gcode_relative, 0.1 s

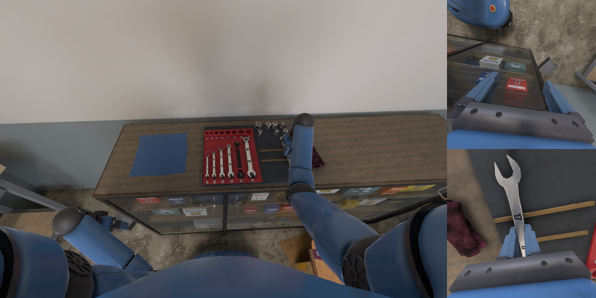R 599 -368 1036, 0 0 -100, 0 100 0, 17. L 278 449 1003, 12 0 -99, 0 100 0, 94. Base. Camera 105 -4 1743, 60 -3 -80, -5 -100 0

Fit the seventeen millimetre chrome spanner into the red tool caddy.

T1 G91 G1 X-0.9 Y17.6 Z4.0 A0.0 B0.0 C0.0 S0.2
